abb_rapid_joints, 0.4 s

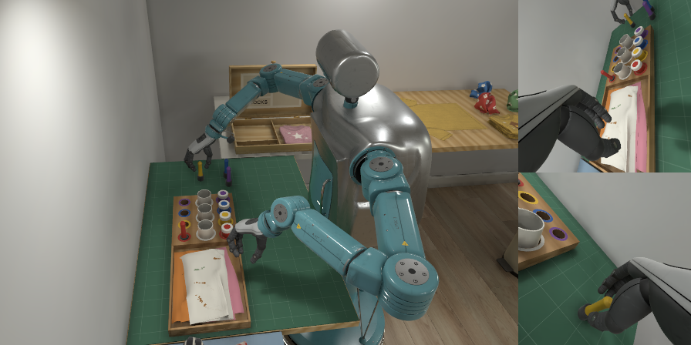R joints 79 69 -87 113 48 -49 49, 518 -306 827, -1 0 -100, 99 17 -1, 33, tips 15 23 124, 21 71 125, 4 71 125. L joints 85 81 -78 141 66 -57 18, 412 247 928, 12 13 -98, -71 71 0, 30, tips 15 -24 124, 21 -69 125, 4 -69 125. Torso joints 243. Base. Camera 517 932 1696, -15 -80 -59, -99 15 4
T_ROB_R: MoveAbsJ [78.7,69.1,-87.2,113.4,48.3,-49.3,49.0], vmax, fine, tool0;
T_ROB_R: g_MoveTo 33.1;
T_ROB_R: Set_thumb [15.0,22.6,124.1];
T_ROB_R: Set_index [21.1,70.7,125.3];
T_ROB_R: Set_middle [4.2,70.7,124.9];
T_ROB_L: MoveAbsJ [84.9,80.6,-78.1,140.8,65.5,-56.9,17.6], vmax, fine, tool0;
T_ROB_L: g_MoveTo 29.7;
T_ROB_L: Set_thumb [14.6,-24.4,123.9];
T_ROB_L: Set_index [20.9,-69.2,125.4];
T_ROB_L: Set_middle [3.7,-69.2,125.1];
Set_torso [243.3];
Set_base [0.0,0.0,0.0];

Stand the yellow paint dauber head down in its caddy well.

T_ROB_R: g_MoveTo 21.0;
T_ROB_R: Set_thumb [15.2,29.1,124.1];
T_ROB_R: Set_index [21.1,62.4,125.3];
T_ROB_R: Set_middle [4.2,64.0,125.0];
T_ROB_L: g_MoveTo 29.3;
T_ROB_L: Set_thumb [14.8,-24.4,123.9];
T_ROB_L: Set_index [20.8,-68.9,125.4];
T_ROB_L: Set_middle [3.7,-69.2,125.0];
Set_base [0.1,-0.2,0.0];
